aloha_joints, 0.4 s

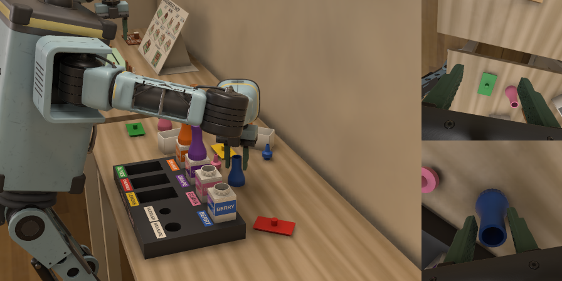R joints 96 45 -98 103 -101 77 13, 464 -229 60, 0 0 -100, 72 -69 0, 39. L joints 102 85 -66 119 99 -108 -64, 349 435 292, 0 0 -100, 99 -17 0, 71. Torso joints 476. Base. Camera -287 -1472 829, 43 80 -43, 88 -48 -1
[1.786, 1.477, -1.149, 2.075, 1.734, -1.876, -1.121, 0.64, 1.680, 0.793, -1.710, 1.792, -1.765, 1.339, 0.222, 0.36, 0.476, 0.000, 0.000, 0.000]

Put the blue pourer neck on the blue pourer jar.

[1.786, 1.477, -1.149, 2.075, 1.734, -1.876, -1.121, 0.64, 1.687, 0.796, -1.705, 1.798, -1.760, 1.347, 0.223, 0.21, 0.476, 0.000, 0.000, 0.000]
